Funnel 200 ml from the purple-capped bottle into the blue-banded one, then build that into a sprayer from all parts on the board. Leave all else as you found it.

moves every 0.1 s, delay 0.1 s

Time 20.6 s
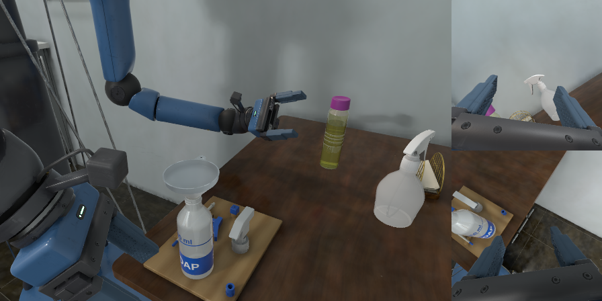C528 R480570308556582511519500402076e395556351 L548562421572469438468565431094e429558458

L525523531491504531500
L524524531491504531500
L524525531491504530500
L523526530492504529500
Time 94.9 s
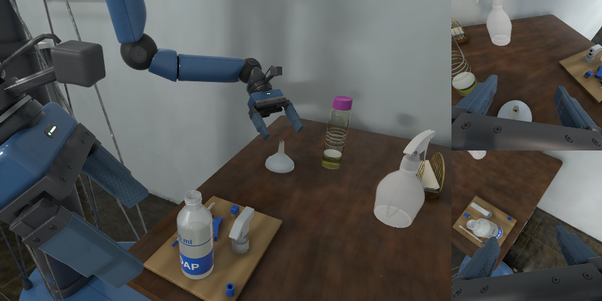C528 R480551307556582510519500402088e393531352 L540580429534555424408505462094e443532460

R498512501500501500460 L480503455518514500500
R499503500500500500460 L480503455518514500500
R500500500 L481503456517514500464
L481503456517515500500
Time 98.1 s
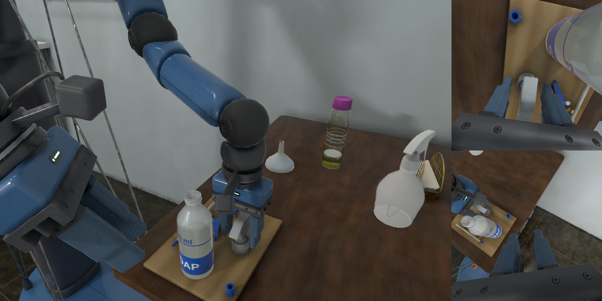C528 R479555307556582511518500402026e391532354 L509600356500600500414500551049e463518418

L499500500500500500460
L500499500500500500460
hold
L500500500500500500460
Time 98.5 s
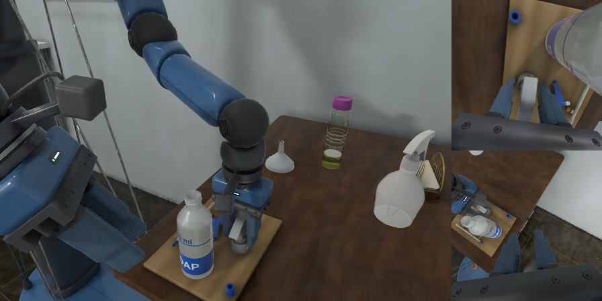C528 R479555307556582511518500402026e391532354 L509600356500600500414500551032e463518418

hold
hold
hold
hold
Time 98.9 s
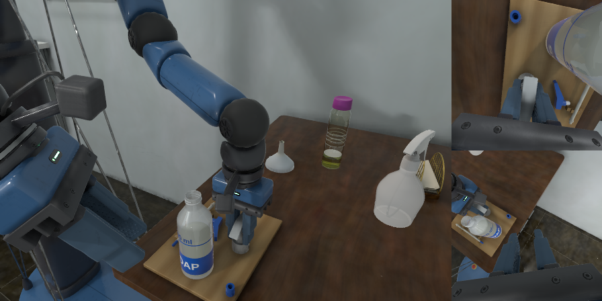C528 R479555307556582511518500402026e391532354 L509600356500600500414500551021e464518418

hold
L499494500500499500500
R501500502 L500486501
R508502510497496502500 L503473505499504498500
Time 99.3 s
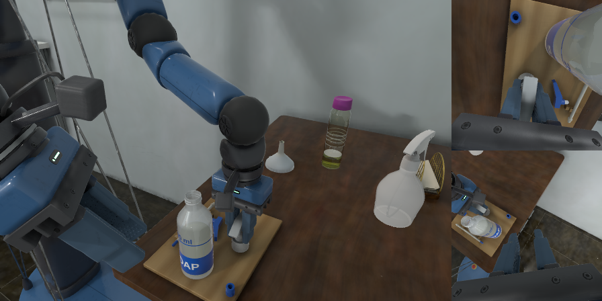C528 R479555307556582511518500402026e391532354 L509598356500600500414500550021e463519418

R517506519494490505500 L507462511497510495500
R526509529492484507500 L512460520495518490500
R531511536490480508500 L516460527493525486500
R532513540488477509500 L517460530493528485500
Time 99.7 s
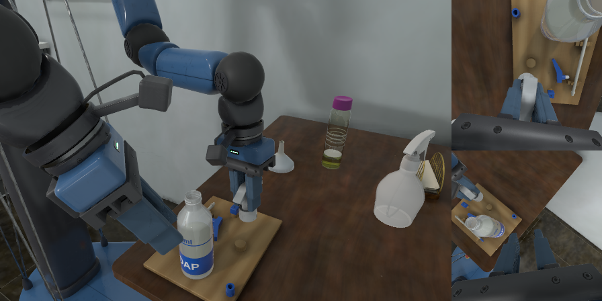C528 R488559317547588512536493407026e396531353 L513582363510599492427513567021e458524427

R531514540487474510500 L517460530493528484500
R527516540486472510500 L517460529492528484500
R521518541486472509500 L516460529492529484500
R515521541487472509500 L516460529492529484500
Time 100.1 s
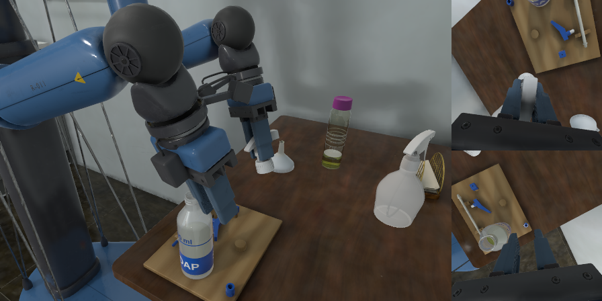C528 R501566335528596508572485432026e409528354 L520564376526592472466536587021e449530443

R509524540487471509500 L516460529492529484500
R501528539487471509500 L515459528493528484500
R495531538487472510500 L514460527493527485500
R488535534488473509500 L511468522494522488500
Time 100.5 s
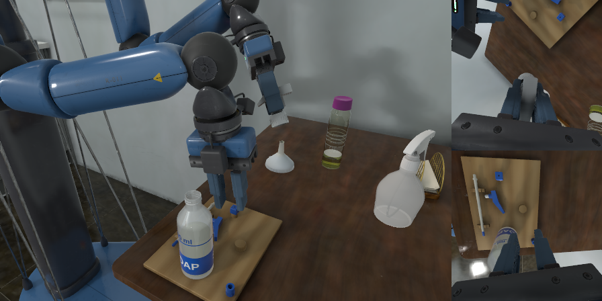C528 R504578353512599497596488473026e417525360 L527546388529581449516549586021e445532451

R484536530489476509500 L508477516495516491500
R484530523492482507500 L503488508498508495500
R488521516495487505500 L501496502500502498500
R493511508497493502500 L500500499
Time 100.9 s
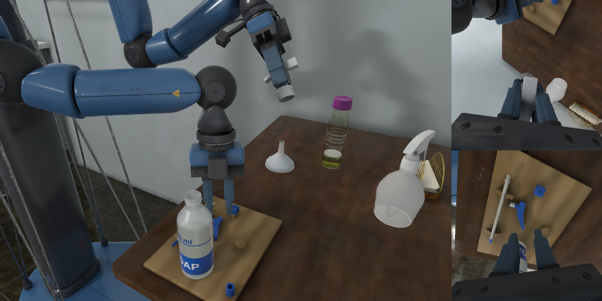C528 R498592365502599484600499507026e418525367 L530538394527574439538551578021e447532453

R497503502 L500501499500500500500
hold
hold
R501508498
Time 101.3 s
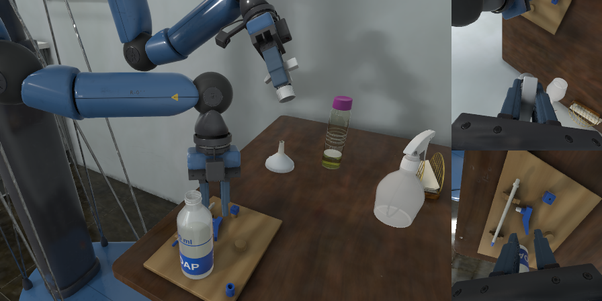C528 R497594366502598482599500511026e417525368 L530538394527574439538550578021e447532453

R501516497
R501521496
R501523496501500500500
R500517497
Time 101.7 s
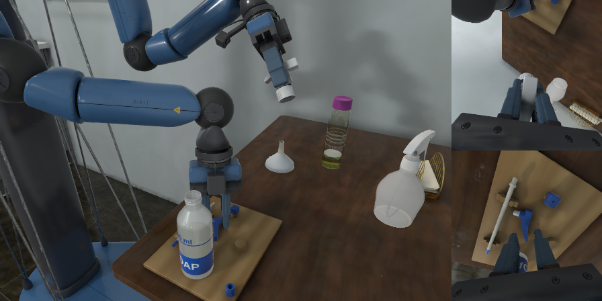C528 R497602365502598483599500511026e419524368 L530538394527574439538550578021e447532453

R500510498
hold
L499499500
R500500500500500500473
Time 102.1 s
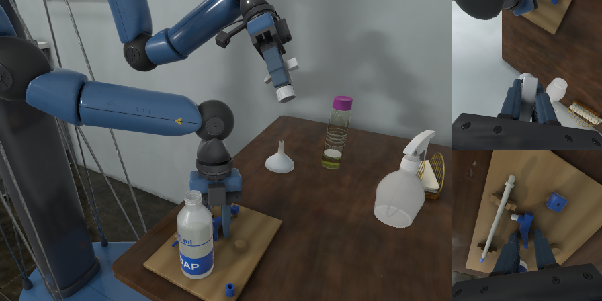C528 R497606364502599483599500511026e420524367 L530538394527574439538550578021e447532453

hold
hold
hold
hold
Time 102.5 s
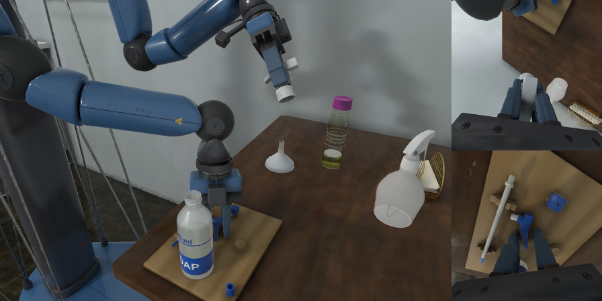C528 R498606364502599483599500511021e421524367 L530538394527574439538550578021e447532453

hold
hold
hold
hold
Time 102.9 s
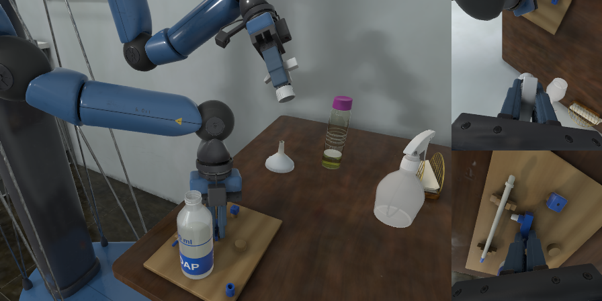C528 R497606364502599483599500511009e421524367 L530538394527574439538550578021e447532453

hold
R500494500
R500486500
R502474501501500499500
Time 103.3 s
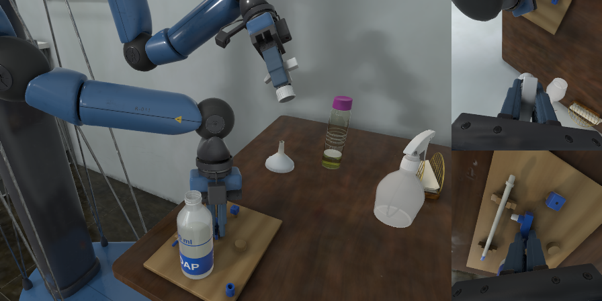C528 R498604364502599483599500511009e420524367 L530538394527574439538550578021e447532453

R505464502502499498500
R511457505504497497500
R517454507507496495500
R520453508508496494500
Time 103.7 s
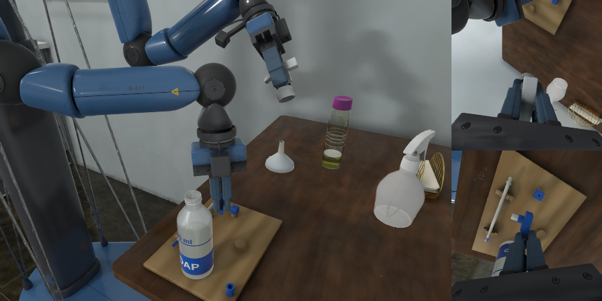C528 R501587366507599488599495514009e418525367 L530538394527574439538550578021e447532453

R520454508508495493500
R521453508508495493500
R521453509508495493500
R521454509508495493500
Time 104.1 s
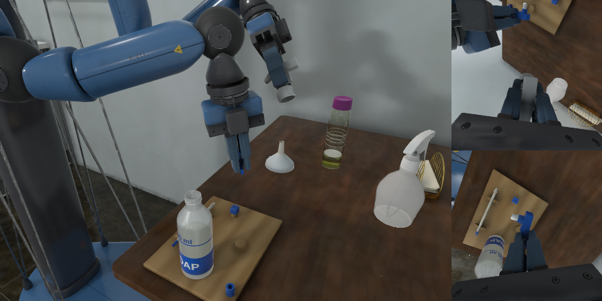C528 R510566369518598501596482520009e421524365 L530538394527574439538550578021e447532453

R522454509509495493500
R522454509509495492500
R524454510509495492500
R526456511511494491500
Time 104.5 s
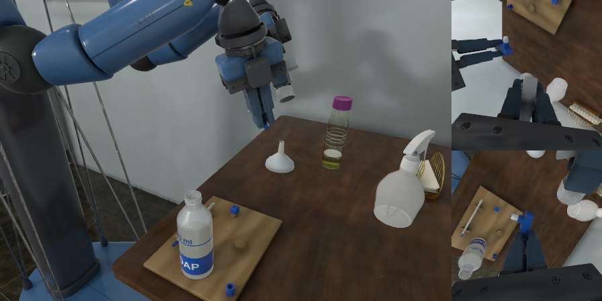C528 R522543374530594518591466524009e430518364 L530538394527574439538550578021e447532453

R528457512512493490500
R533462515514492488500
R538470517516490486500
R542488518518489484500
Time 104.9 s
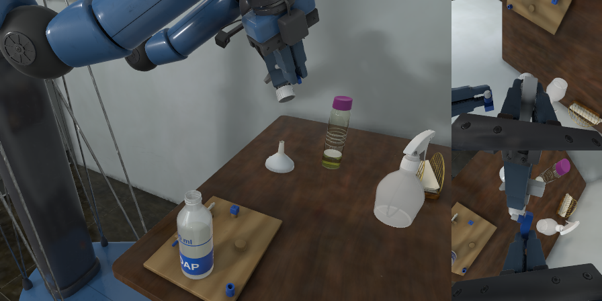C528 R534528379540583538582448526009e437513361 L530538394527574439538550578021e447532453

R542506519518489484500
R530516517516491486500
R515519514512494489500
R500515509507497493500
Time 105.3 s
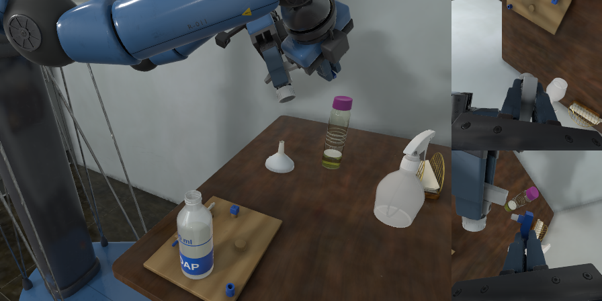C528 R550530387548561563564426522009e443508358 L530538394527574439538550578021e447532453

R491509504
R492504501
hold
hold
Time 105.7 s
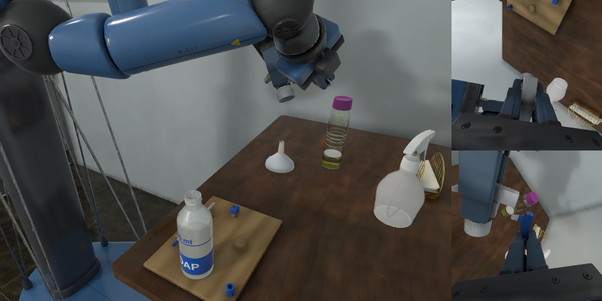C528 R548533389550556566560423520009e440511358 L530538394527574439538550578021e447532453

hold
hold
R496501501500500501500
R493503502
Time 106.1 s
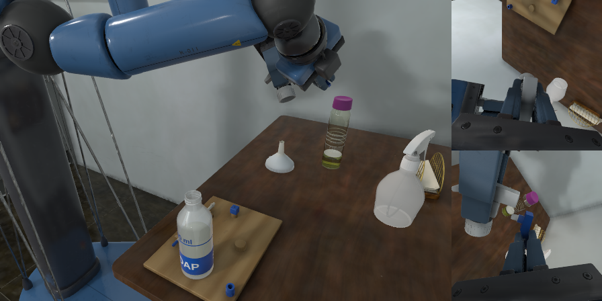C528 R548534389550556566561423520009e440511358 L530538394527574439538550578021e447532453

R491504503501500501500
R490504503501499501500
R491504502500499501500
R493504501
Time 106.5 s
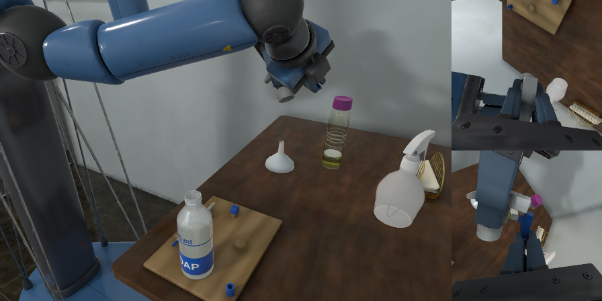C528 R544536390548557567562424520009e437513358 L530538394527574439538550578021e447532453

R493503501
R491504501499500499500
R493503501
R492504501
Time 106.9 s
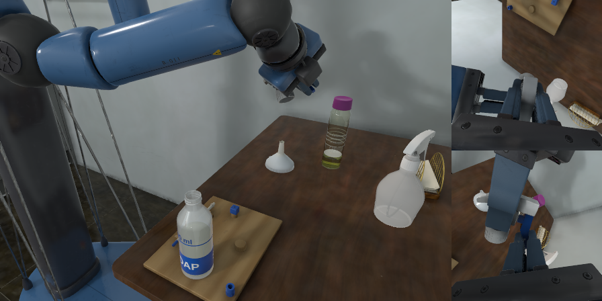C528 R541537390550557566562424519009e434516359 L529539394526575439538550578021e447532453

hold
hold
hold
R492504502
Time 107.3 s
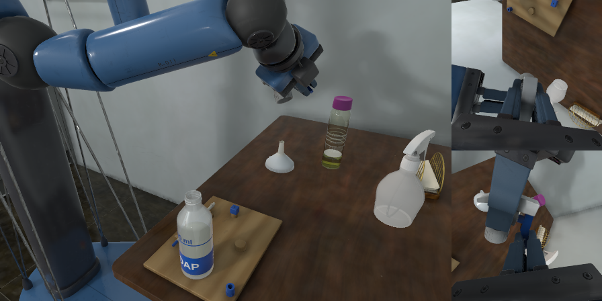C528 R541537390550557566562424519009e433516359 L529539394526575439538550577021e447532453

R489506503
R487507503
R486507504
R487507504
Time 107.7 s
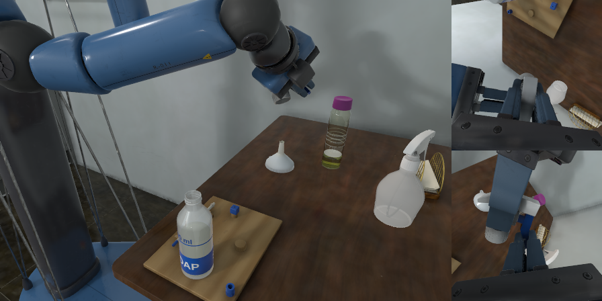C528 R539538390552556565562423517009e431518359 L528539394525575439539551577021e446532453

R490506504
R494504503
R498502502
R503499501
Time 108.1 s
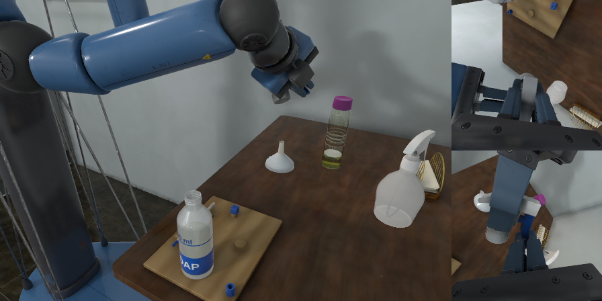C528 R540537390551556565562423518009e431518359 L528539394525575439538551577021e446532453

R506497500
R506497499
R504498499
R502498499
